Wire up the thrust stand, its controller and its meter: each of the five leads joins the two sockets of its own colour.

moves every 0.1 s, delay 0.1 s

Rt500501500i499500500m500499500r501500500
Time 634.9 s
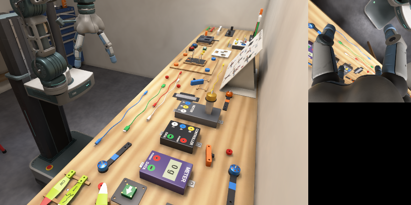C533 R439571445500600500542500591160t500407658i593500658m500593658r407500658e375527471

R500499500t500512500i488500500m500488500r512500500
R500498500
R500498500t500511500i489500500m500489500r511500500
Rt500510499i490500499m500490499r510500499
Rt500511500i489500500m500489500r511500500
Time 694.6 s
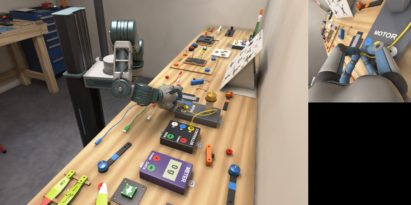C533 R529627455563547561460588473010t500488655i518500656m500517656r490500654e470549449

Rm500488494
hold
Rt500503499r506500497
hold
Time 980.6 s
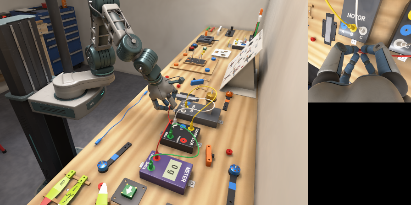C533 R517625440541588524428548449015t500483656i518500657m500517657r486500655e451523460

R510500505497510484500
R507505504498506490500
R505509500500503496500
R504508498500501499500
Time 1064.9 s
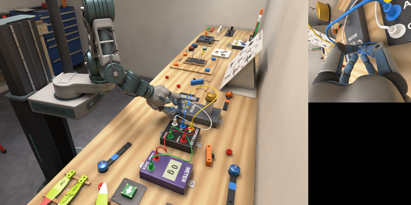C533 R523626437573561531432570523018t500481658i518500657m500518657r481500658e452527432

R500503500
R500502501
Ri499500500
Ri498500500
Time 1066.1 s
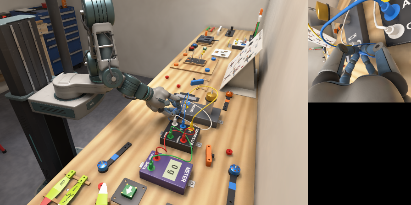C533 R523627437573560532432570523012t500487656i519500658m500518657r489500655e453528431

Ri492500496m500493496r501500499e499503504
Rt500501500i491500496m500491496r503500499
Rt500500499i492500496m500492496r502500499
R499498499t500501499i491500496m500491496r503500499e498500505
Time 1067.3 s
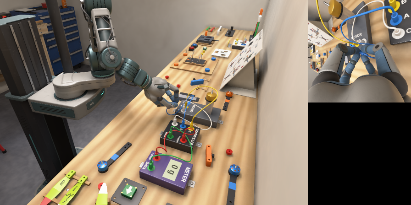C533 R521619440571569515430571498011t500488655i518500657m500518657r490500654e444521465

R504490517469495507500i486500493r507500497e478493563
R507491517469495509500
R509492517469495511500
R512494516470495513500
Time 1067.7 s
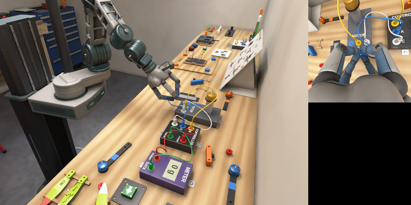C533 R523616447562578487424554463010t500488655i518500657m500517657r491500654e437519487

R514495515471495515500
R515497514472495517500
R517499514473495518500
R518502512474494520500
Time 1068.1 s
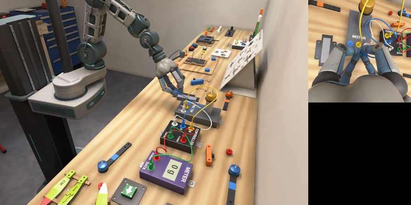C533 R528614451548579462421521443010t500488655i518500657m500517657r491500654e441521494

R518504510475495521500
R518507508477495522500
R518509505479495523500
R515512503483496521500
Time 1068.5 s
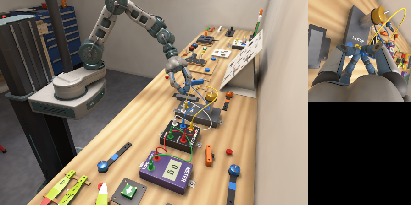C533 R535615455529572437427475437010t500488655i518500657m500517657r491500654e460530503

R510514502488498515500
R505512501493499509500
R502509499t500501500i490500496m500491496r502500499
R501506499499500500500
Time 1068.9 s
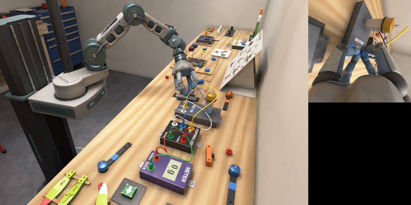C533 R539620456515565425439446442010t500488655i518500657m500517657r491500654e476543508

hold
Ri490500495
hold
hold
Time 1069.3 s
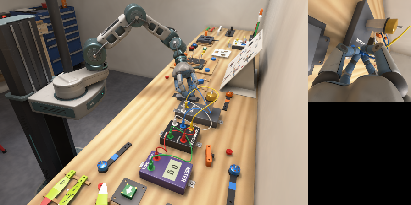C533 R539621456515564425439446442011t500488656i518500658m500518657r490500654e476544508

hold
R500502499499500501500
R500505499498500502500
R501507500498500502500
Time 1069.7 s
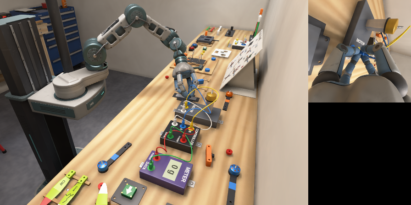C533 R539622455514563424440445443011t500488656i518500658m500518657r490500654e477545509

R500507500498500501500
R500505500
R500505500
R500504500
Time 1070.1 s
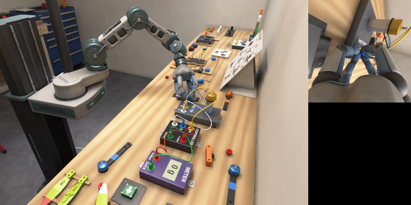C533 R539624455513562423440443444011t500488656i518500658m500518657r490500654e478547509

hold
R500501500
hold
Rt500502499i489500495m500490495r503500498
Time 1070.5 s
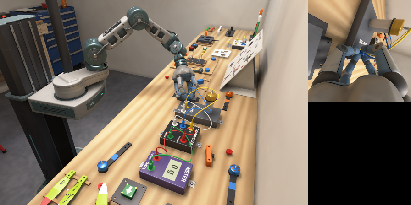C533 R539625455514562423440443444011t500488656i518500657m500518657r490500654e479547509

Rt500503498i488500494m500489494r504500497
R500501499501500501500t500507496i482500491m500483491r510500494
R500500500503500501500t500516490i468500479m500469480r523500484
R500499500506500501500t500525481i456500463m500457464r535500469
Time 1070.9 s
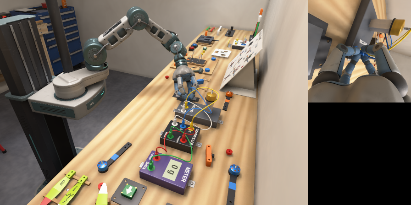C533 R539625455513563423440443443009t500489655i518500657m500517657r491500654e479547509

R500499499509500502500i455500463m500457464r535500469
R500498499513500502500t500519486i461500470m500463471r529500476
R500498499515500502500t500515490i467500477m500469478r523500483
R500498500515499503500
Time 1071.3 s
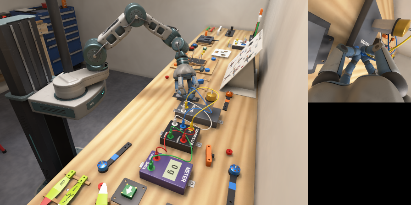C533 R539625455512574434441451435006t500490653i517500657m500516656r493500652e477542505

R500498501514499503500m500468478
R500498500514500503500
R500498500510500502500t500518488i462500472m500464473r527500479
R500499500506500501500t500521485i459500467m500461468r530500474
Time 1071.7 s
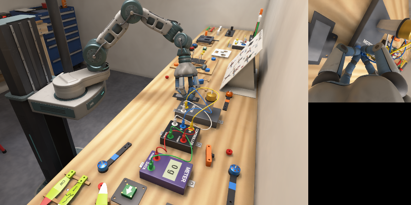C533 R539624455509586450443463426007t500490653i517500657m500516656r493500652e474537497

Rt500523483i456500463m500458464r533500470
hold
R500501501t500523483
R500502502t500521485i458500466m500460468r530500474
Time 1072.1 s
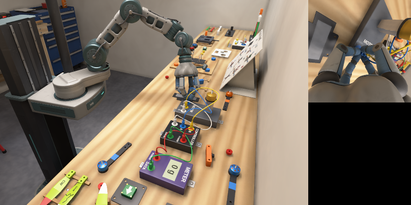C533 R539624455508588452444465425006t500490653i517500657m500515656r494500652e473536495

R500504502t500516489i464500474m500466475r524500481
R500506502t500510493i471500482m500473483r516500488
R500508501t500504497i479500488m500481489r509500494
R500510501t500499500i488500494m500490495r500500499
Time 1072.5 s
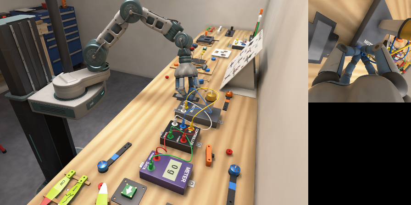C533 R539625456508588452444465425007t500489653i517500657m500516656r493500652e474536496

R500509501t500493503i496500498m500498499r492500503
R500511501r492500503
R500510500
R499507500t500508496i478500488m500478489r514500492
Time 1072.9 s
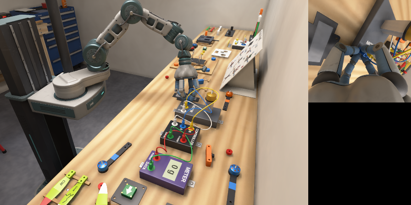C533 R539627456509588453444465425013t500486654i519500657m500519657r487500654e474537496

R499507499t500519488i462500473m500462474r531500477
Rt500525482i455500462m500455462r538500467
Rt500522484i456500463m500457463r533500471
Rm500457464
Rt500522485
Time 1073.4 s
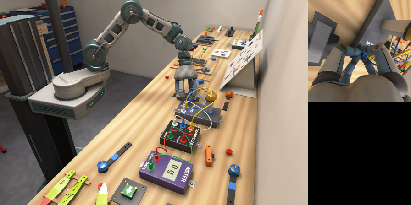C533 R539628455509588452443465425006t500490652i517500656m500515656r494500651e474537495

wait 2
R500504501
R500503501t500517488i462500471m500463472r526500479
R500502501t500512493i468500479m500469480r519500486
R500501501t500506496i476500486m500477486r512500492
Rt500501500i484500492m500485492r504500498
R500501501t500495502i492500497m500493497r495500502
Rt500493504i496500499m500497499r491500504
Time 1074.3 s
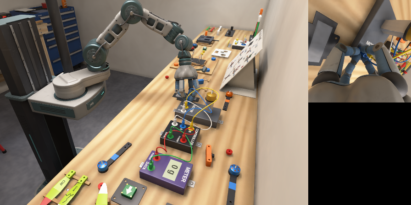C533 R539628456508588453444465425010t500488654i518500657m500517657r491500652e474537495

Rt500494503
Rt500496502i492500497m500493497r497500501
R500502500500500500500t500501500i487500494m500488494r505500497
Rt500502499i485500493m500486493r508500496
R500501500t500500501i489500494m500490495r504500498
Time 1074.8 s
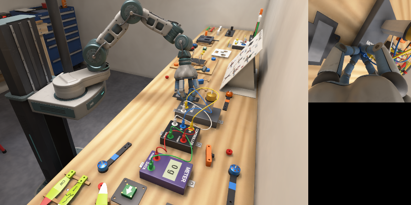C533 R539627456508588453444465425012t500487654i518500658m500518657r488500653e474537495

Rt500495502i496500497m500496498r496500502
R500500500t500492503i501500499m500501500r491500504
R500499500t500492503i501500500m500501500r491500504
R500497500t500492504m500501500
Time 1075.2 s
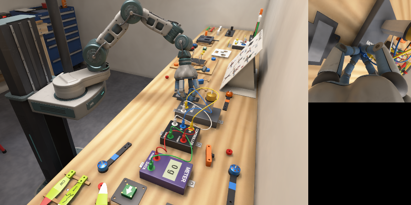C533 R539627456508588453444465425013t500487654i519500657m500518657r487500654e474537495

R500495499i498500499m500498499
R500492499t500502499i492500496m500491496r504500498
R500490499t500510495i484500492m500484492r514500493
R500492499t500520488i471500482m500471482r527500483
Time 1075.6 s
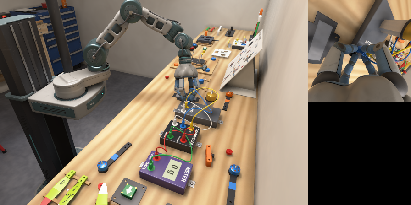C533 R539625456508588453444465425018t500481657i519500657m500518657r483500656e473536495

R500493500t500526483i459500469m500459468r536500472
Rt500522484i459500466m500459466r532500473
R500499502m500463468
R500500502t500521485
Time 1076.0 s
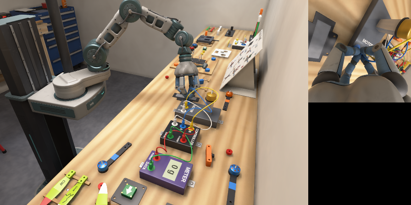C533 R539623455508588453444465425002t500489652i513500655m500510654r494500650e473535495

R500502502
R500505502
R500508502r529500476
R500511501
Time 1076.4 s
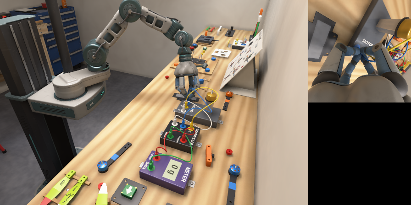C533 R539623455508588453443465425002t500489652i513500655m500510654r495500649e473535495

R500515501
R501517501
R501519501
R501517501
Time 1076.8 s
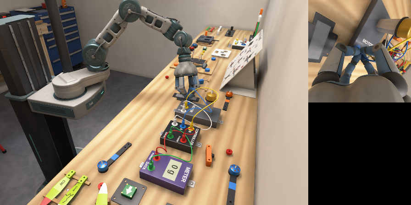C533 R539623455509587452443466426001t500490652i513500655m500510654r495500649e473535495

R500514501r528500477
R500511502
R500508502
hold
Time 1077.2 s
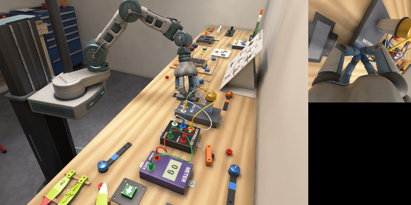C533 R539623455509588453443465425001t500490652i513500655m500510654r495500649e473535495

R500508502
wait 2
R500507501t500518488i465500473m500468474r524500481
R500506500t500516491i468500477m500471478r521500485
R501504499t500514492i471500479m500474480r519500487
R501502497t500513493i473500481m500475482r517500489
R501501496t500511493i473500481m500476483
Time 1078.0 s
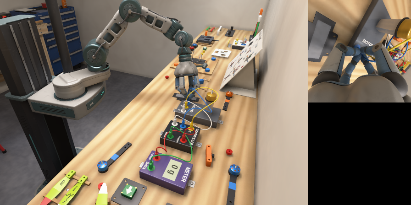C533 R539623455508588453444465425001t500490652i514500655m500510654r495500649e473535495

Rt500511494i474500483m500477484r515500491
R500501496
Rt500510494i475500484m500478485r514500491
hold
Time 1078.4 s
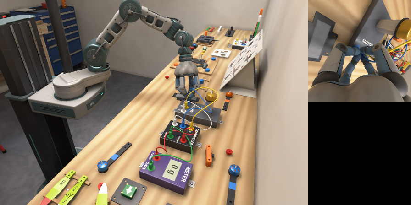C533 R539623455508588453444465425002t500490653i514500655m500510654r495500650e473535494

hold
R501501497t500510494i475500484r514500492
R501500497
R500499497m500478486
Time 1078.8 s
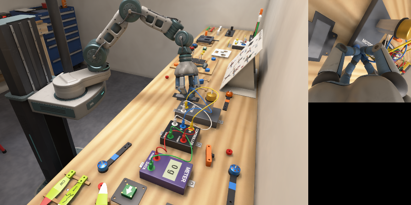C533 R539623455508588453444465425002t500490652i514500655m500511654r495500650e473535494

R500498497
R500498498
R501498499
Rt500511494
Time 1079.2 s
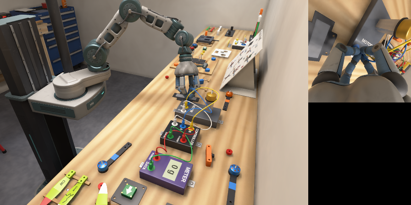C533 R539622454508588453444465425002t500490653i514500656m500510655r495500650e473535494

R500498498m500478485
hold
Rr514500491
hold
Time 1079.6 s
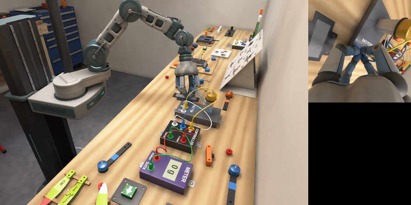C533 R539622455508588453444465425002t500490653i514500656m500510655r495500650e473535494

hold
hold
hold
hold
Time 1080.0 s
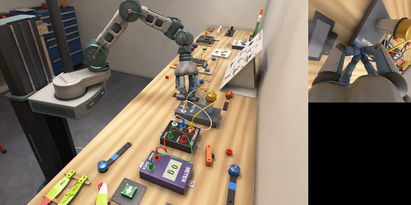C533 R539622455508588453444465425002t500490653i514500656m500510655r495500650e473535494

hold
hold
hold
hold
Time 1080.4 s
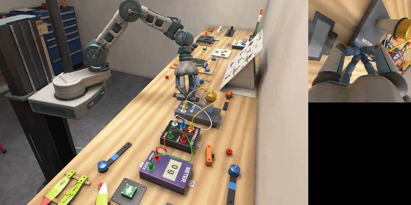C533 R539622455508588453444465425001t500490653i514500656m500510655r495500650e473535494

R501499497501500501500t500514492i471500479m500474481r518500487
R501499497503500502500t500518488i465500473m500468474r524500481
R501500497505500503500i464500472m500467473r525500480
R501502497505500503500t500519487
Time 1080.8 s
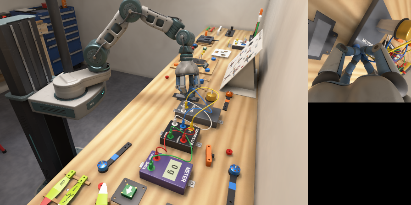C533 R539622455506590457445467423001t500490653i514500656m500510654r495500650e473535493

R501504497503500502500
R500507498
R500510498500500501500
R500513497
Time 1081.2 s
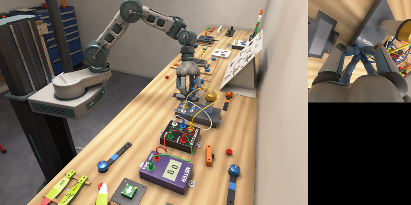C533 R539622455504592460446469422001t500489653i514500656m500509654r495500650e474535491

R500515496
R500516496i464500471
R500514497
R500511498
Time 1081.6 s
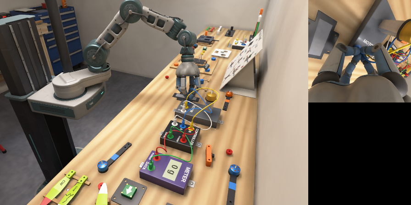C533 R539623454504592460446469422001t500489653i514500656m500509654r495500650e475535491

R500509498
R500506498
hold
hold
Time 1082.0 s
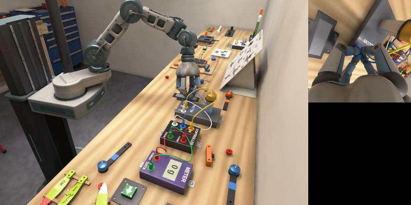C533 R539623454504592460446469422001t500489653i514500656m500509654r495500650e475535491

R500507498t500523483i459500464m500463466r530500474
R500508498t500524483i458500463m500462465r531500473
R500510498500501501500t500524482i458500462
R500513498r531500472
R500516497500502501500
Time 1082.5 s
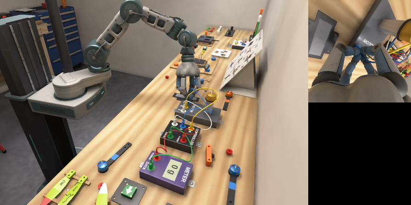C533 R539623454504592461445469422000t500489653i514500656m500509654r495500650e475535491

R500518497500503501500
R501519497500503501500
R501520497500504501500m500462464r531500473
R501520497500506502500
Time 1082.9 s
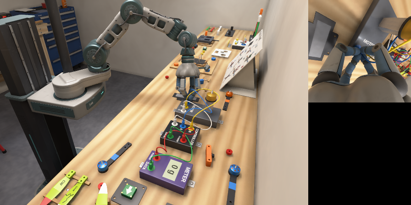C533 R539624454503592460442470425001t500489653i514500656m500509654r495500649e476536491

R502520498500507503500
R502519498500505503500
R501517498500503502500
R501513499
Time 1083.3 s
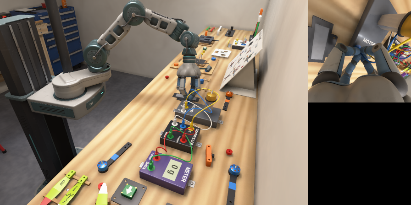C533 R539624454499592460436469430001t500489653i514500656m500509654r495500649e478538491

R501508499
R501505499
R501502500
Rt500522484
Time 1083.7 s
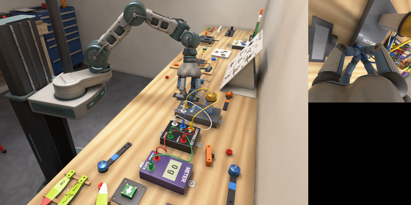C533 R539624454498592460436469430000t500491652i514500656m500509654r496500649e478538491

hold
hold
R500502499t500519487i463500469m500466471r526500479
R500501499t500515491i469500477m500473479r520500486
Rt500511495i475500484m500479486r514500492
